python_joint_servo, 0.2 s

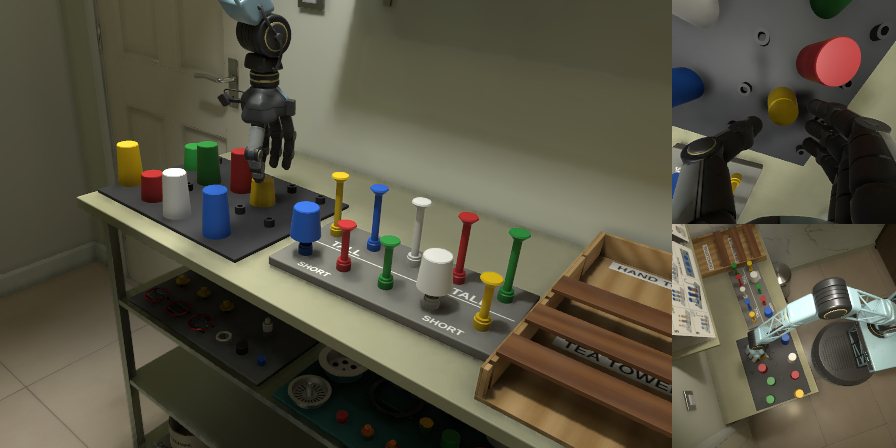R joints 5 42 2 103 -1 32 -31, 735 -30 101, 5 2 -100, 88 48 5, 58, tips 0 -42 176, 30 39 178, 0 40 178, -30 39 178. Torso joints 610. Camera -3 -940 540, 66 61 -44, 70 -71 6
arm.servo_j([0.085, 0.733, 0.041, 1.804, -0.013, 0.561, -0.542])
arm.gripper.move(0.058)
arm.move_thumb(0.000, -0.042, 0.176)
arm.move_index(0.030, 0.039, 0.178)
arm.move_middle(0.000, 0.040, 0.178)
arm.move_ring(-0.030, 0.039, 0.178)
torso.move(0.610)

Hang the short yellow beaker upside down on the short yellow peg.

arm.servo_j([0.085, 0.755, 0.041, 1.802, -0.014, 0.541, -0.541])
arm.move_middle(0.000, 0.039, 0.178)
arm.move_ring(-0.030, 0.039, 0.179)
